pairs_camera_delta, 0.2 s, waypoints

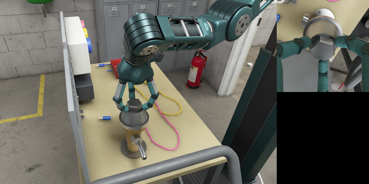R -12 32 588, -3 80 60, 21 59 -78, 47, tips 0 -32 152, 28 16 152, -28 16 152. Camera 583, 3 -80 -60

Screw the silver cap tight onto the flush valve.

position x=+1 y=+1 z=-1 rotation rx=+0.2 ry=-6.0 rz=-4.5 grip=+4 thumb thumb_x=+0 thumb_y=-3 thumb_z=+0 index index_x=+2 index_y=+1 index_z=+0 middle middle_x=-1 middle_y=+1 middle_z=+0
